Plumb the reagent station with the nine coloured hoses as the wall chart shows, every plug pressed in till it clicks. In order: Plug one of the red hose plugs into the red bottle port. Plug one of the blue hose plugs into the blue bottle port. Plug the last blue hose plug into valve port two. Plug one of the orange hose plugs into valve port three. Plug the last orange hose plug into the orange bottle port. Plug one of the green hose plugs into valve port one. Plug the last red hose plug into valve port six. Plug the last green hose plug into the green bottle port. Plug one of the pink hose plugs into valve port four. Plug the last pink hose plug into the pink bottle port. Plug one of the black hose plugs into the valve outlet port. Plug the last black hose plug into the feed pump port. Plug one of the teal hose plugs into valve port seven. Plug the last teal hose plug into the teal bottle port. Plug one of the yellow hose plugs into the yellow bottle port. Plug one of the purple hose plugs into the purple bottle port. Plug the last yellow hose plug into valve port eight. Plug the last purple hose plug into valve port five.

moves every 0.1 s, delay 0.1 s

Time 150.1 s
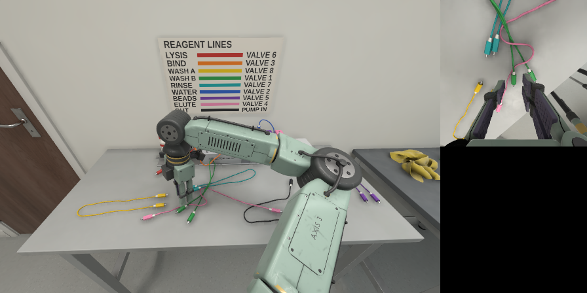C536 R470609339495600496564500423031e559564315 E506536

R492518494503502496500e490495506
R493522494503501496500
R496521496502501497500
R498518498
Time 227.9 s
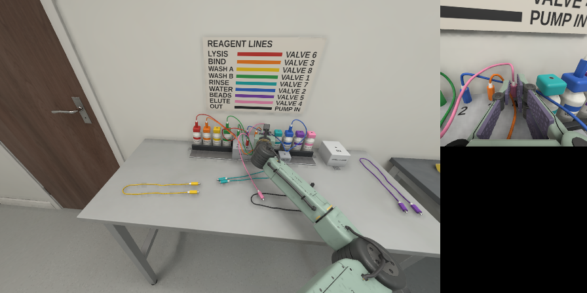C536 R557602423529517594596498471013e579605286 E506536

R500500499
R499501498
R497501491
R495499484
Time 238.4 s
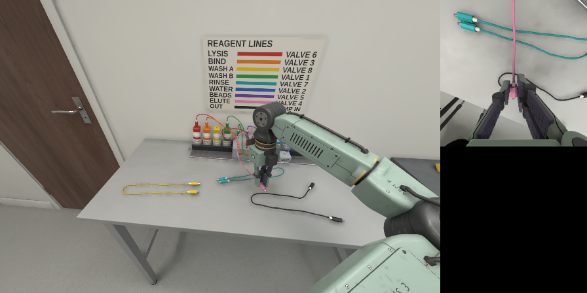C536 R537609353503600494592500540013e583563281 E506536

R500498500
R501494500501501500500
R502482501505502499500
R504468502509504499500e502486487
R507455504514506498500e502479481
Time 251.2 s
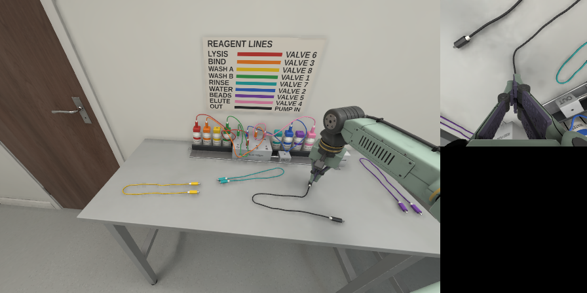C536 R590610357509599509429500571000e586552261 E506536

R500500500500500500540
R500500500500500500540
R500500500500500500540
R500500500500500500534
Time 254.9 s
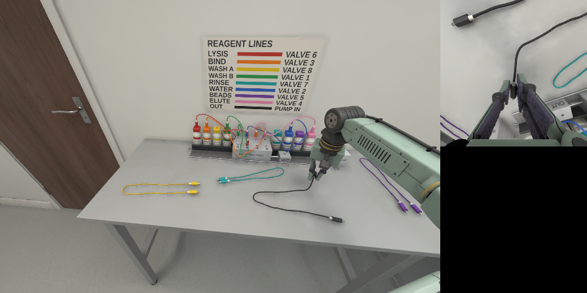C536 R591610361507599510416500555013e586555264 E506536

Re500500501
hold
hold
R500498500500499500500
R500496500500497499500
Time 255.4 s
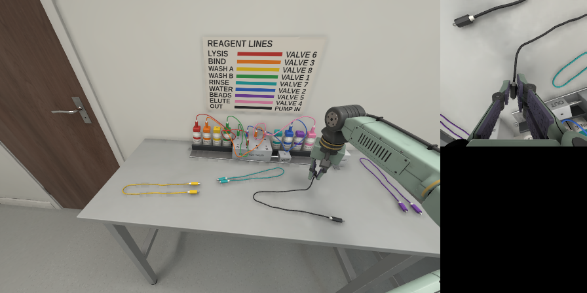C536 R591610361507599510416500555013e586554264 E506536

R499491500500490498500
R498486500501482497500
R498482501502472495500
R498481501502464492500e500496492
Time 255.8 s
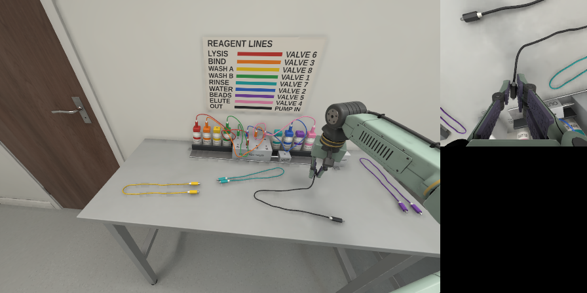C536 R591606361508599512409502542013e586553263 E506536

R496481502502460491500e500495492
R494481502502458490500e501498492
R493482503501458489500e501499493
R492484503501459488500e500498494
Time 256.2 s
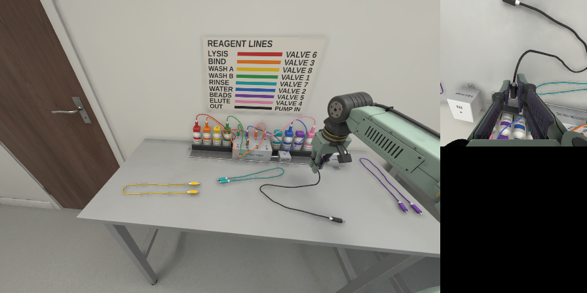C536 R589598361511597520402514489013e586552260 E506536

R490485505500458487500e500498496
R488487505500459486500e500499497
R487489506501460485500e501501496
R486491507502463484500e501501494
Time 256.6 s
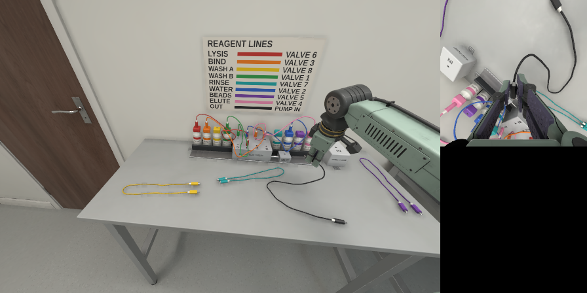C536 R585592363515595528429530437013e586552258 E506536

R485493509505466482500e502502492
R485496510507470481500e503505489
R485499512509472480500e503506488
R486502513510474479500e503507488
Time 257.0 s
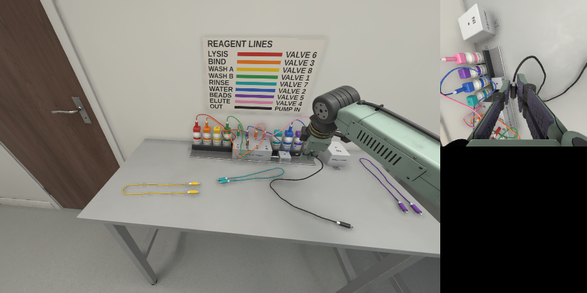C536 R579589367522588542476546415013e587553255 E506536

R486504514510476478500e503507489
R488506514510478477500e503507491
R490508514509479475500
R492509514509480474500
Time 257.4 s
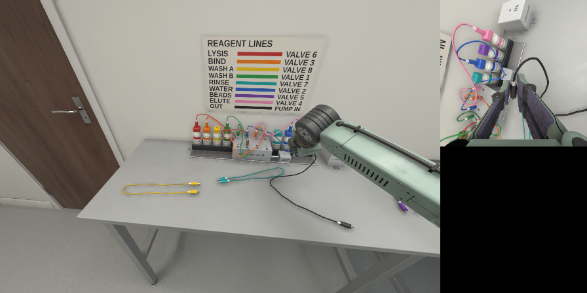C536 R574591373530573561523557421013e588555251 E506536

R494510515508481472500
R496511515508483471500
R498511515507485471500
R499512515507487470500
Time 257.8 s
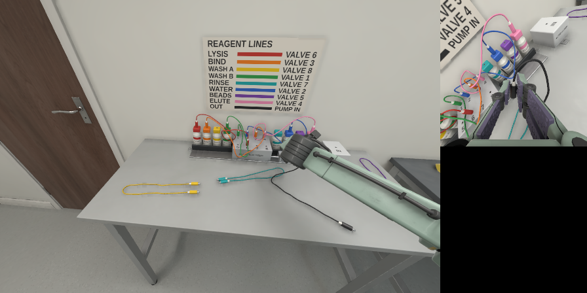C536 R571595379536552577564546439013e589559250 E506536

R500512515507489468500
R501512516507490469500
R505511517506493473500
R507512520505495478500
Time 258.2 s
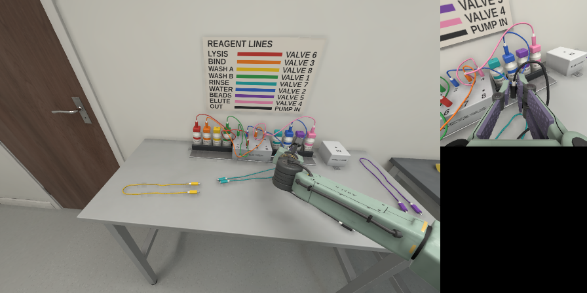C536 R571600385540528587588517455013e590566254 E506536

R508510522503497487500
R508508522501498494500
R508504519
R507503516500500499500
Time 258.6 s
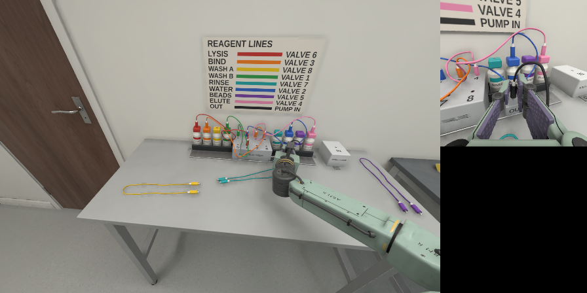C536 R574604394540516591592499460013e590572261 E506536

R505502510
R502501505
hold
hold
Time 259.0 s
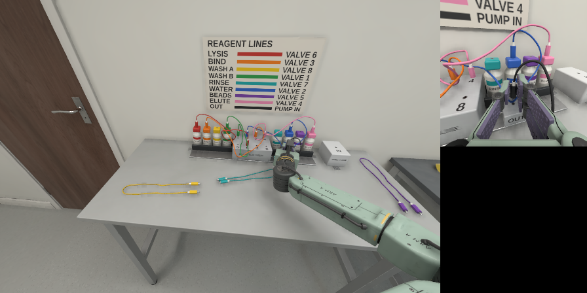C536 R576605399540515591592498460013e590573264 E506536

hold
R501500502
R501499505
R501499511
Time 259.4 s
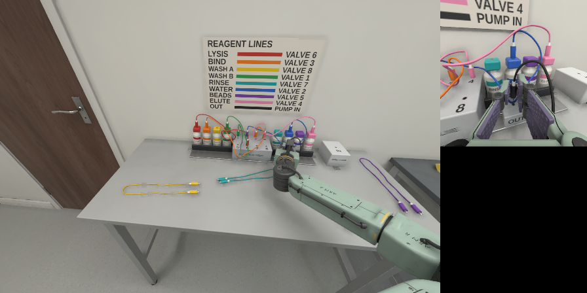C536 R577605399540515591592498460013e590573265 E506536

R501500515500500499500
R501504513
R500507508
R500507502
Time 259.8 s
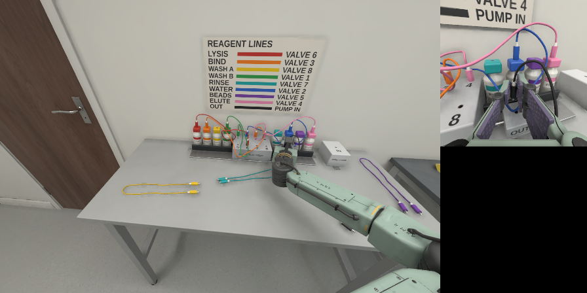C536 R577606404540515590592497460013e589574269 E506536

R500505497
R500503491
R499501487
R499500485
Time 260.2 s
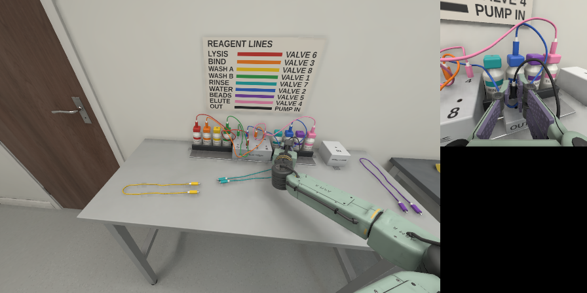C536 R577608402540515590592497460013e589575268 E506536

R499500485
R500500486
R499500490
R499500499
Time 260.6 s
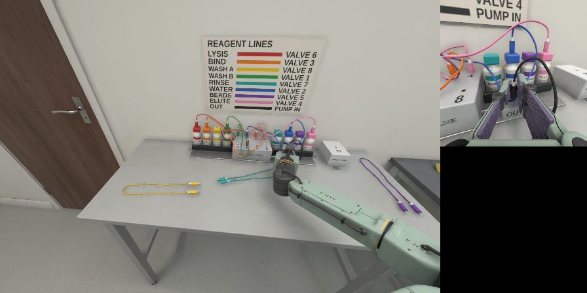C536 R577608397540515591592497460013e590575263 E506536

R500500506
R501500507
R501500505
hold
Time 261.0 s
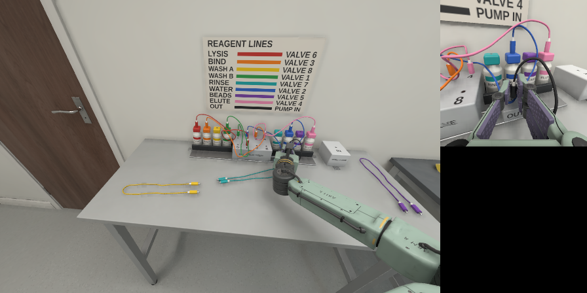C536 R577608398540515590592497460013e590575264 E506536

hold
hold
R500500500499500500500
R499500501
R499500501
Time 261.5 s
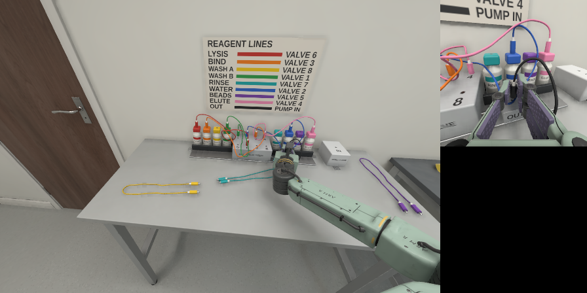C536 R577608398540515590592497460013e590575264 E506536

R500501500
R500504500
R500507500
R500509500
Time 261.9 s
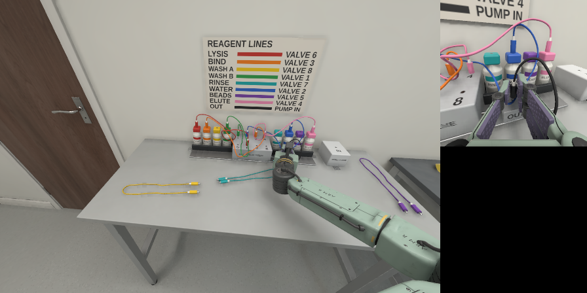C536 R577608399540516590592497460013e590575265 E506536

R500510500
R500511500
R500511501
R500511501
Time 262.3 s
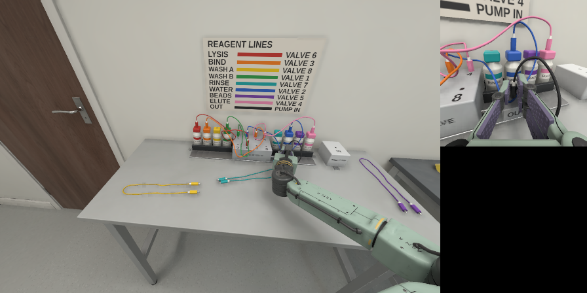C535 R577610399540514591592497460013e590578265 E506536

R500509501
R500505500
R500502500
R500501500
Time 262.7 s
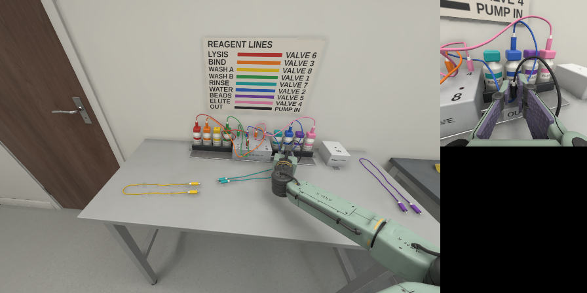C535 R577610399540514591592497460013e590578265 E506536

hold
hold
R500499500
R500497500
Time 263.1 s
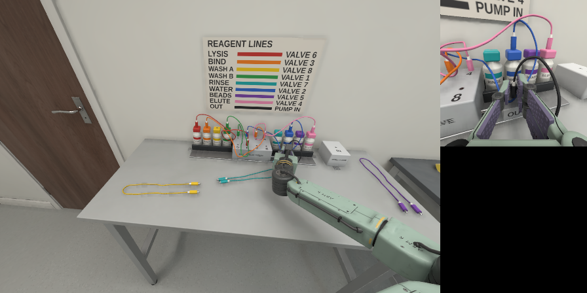C536 R577610399540515590592497460013e590577265 E506536

R500491500
R500484500
R500474499
R500473499e498477497
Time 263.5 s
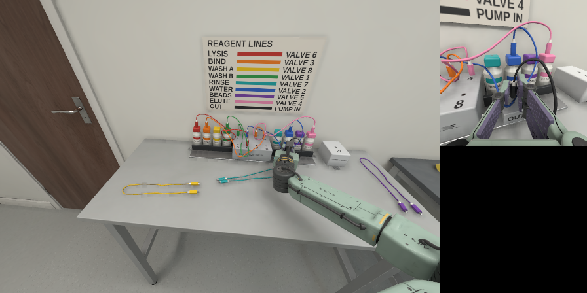C536 R577605399540516590592497460013e590574265 E506536

R500472500e497476498
R500475501e497480498
R500485500e498489499
R500496500e500498499
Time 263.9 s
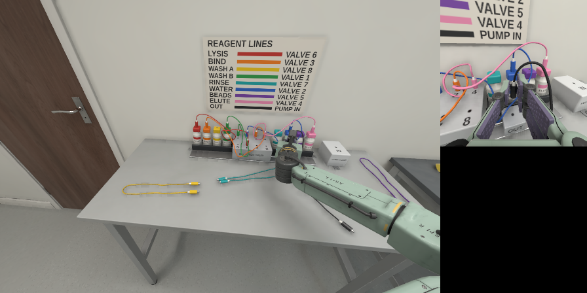C536 R577595399540516590592497460013e589565264 E506536

R500506500e501506501
R500514500e502511501
R500521500e502515502
R500524500e502519503
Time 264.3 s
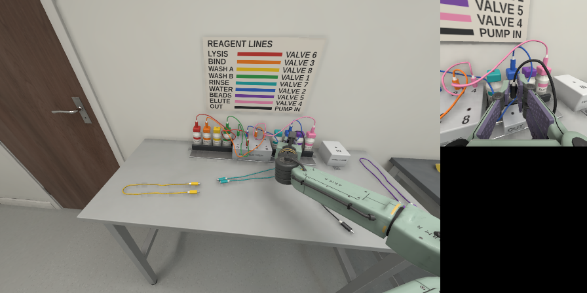C536 R577598399540516590592497460013e589566264 E506536

R500520500e502514501
R500512500
hold
R500502500
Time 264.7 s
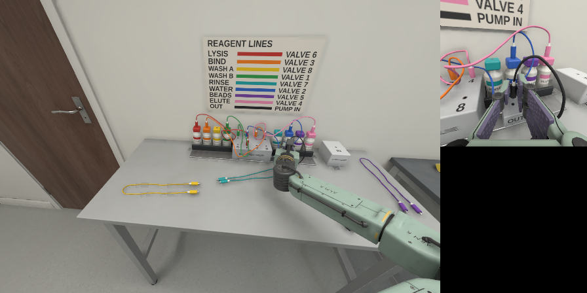C536 R577605399540516590592497460013e589572264 E506536

hold
hold
R500499498
R499499495
R499500491
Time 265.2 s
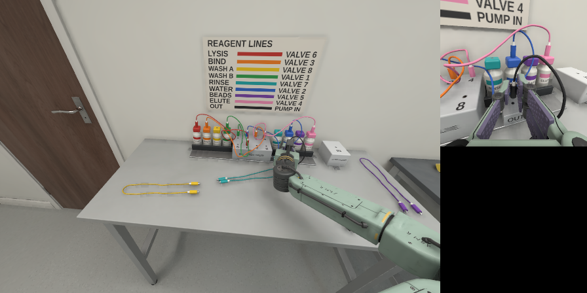C536 R577605398540516590592497460013e590572264 E506536

R499502489501500500500
R500506492
R500509498
R500507504
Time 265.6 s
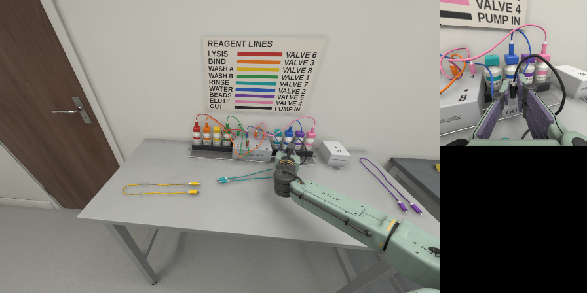C536 R576606395540515591592497460013e590573261 E506536

R500503508
R501500511
R502500513
R501500512
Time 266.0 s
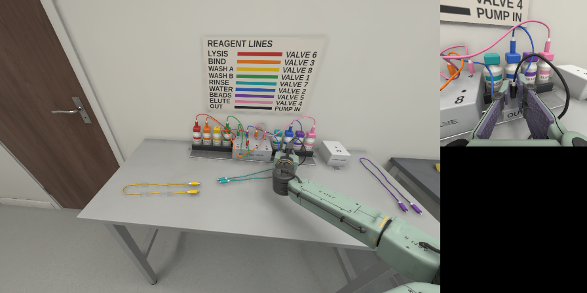C536 R577607398540515590592497460013e590575264 E506536

R500500508
R500500500
R500500494
R500500493
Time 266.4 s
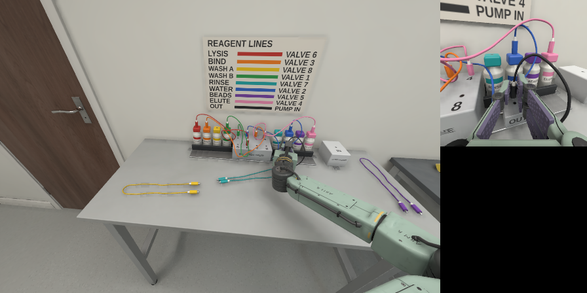C536 R577608400540515590592497460013e589575266 E506536

R499500495
hold
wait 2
R501500500
hold
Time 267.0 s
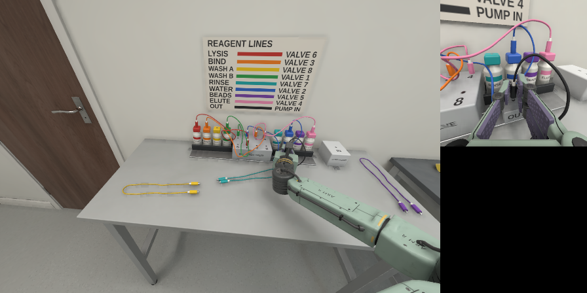C536 R576608399540515590592497460013e590575265 E506536

hold
hold
R500503500
R500507500
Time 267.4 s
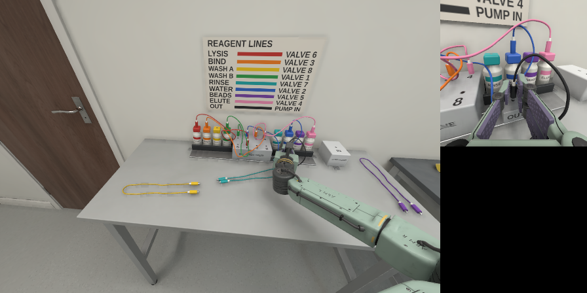C536 R577608399540515591592497460013e590575265 E506536

R500509500
R500510500499500500500
R500511500
R500511500
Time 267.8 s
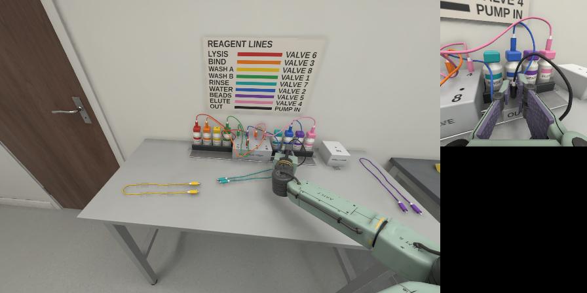C535 R577609399540514591592497460013e590577265 E506536

hold
hold
R500503500
R500499500
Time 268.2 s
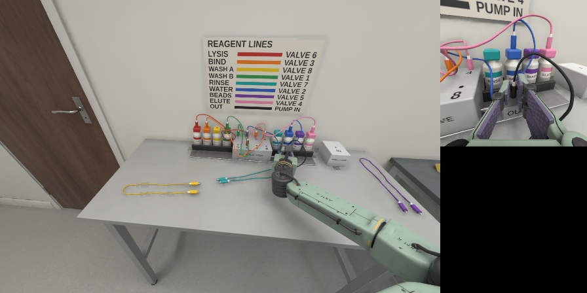C535 R577610399540514591592497460013e590578265 E506536

hold
hold
R500499500500500500515
R500499499500500500512
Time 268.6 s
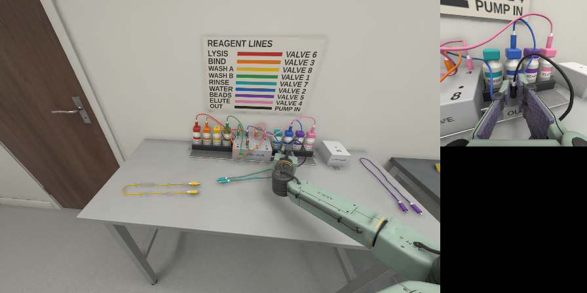C536 R577610399540515590592497460013e590577265 E506536

hold
R499500497
R497500492
R494499486
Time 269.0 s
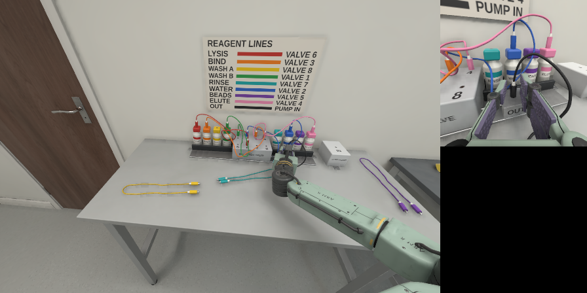C536 R576610398540515590592497460025e590576264 E506536

R492498480
R490497475499500500500
R490497473497500501500
R490496473493500503500
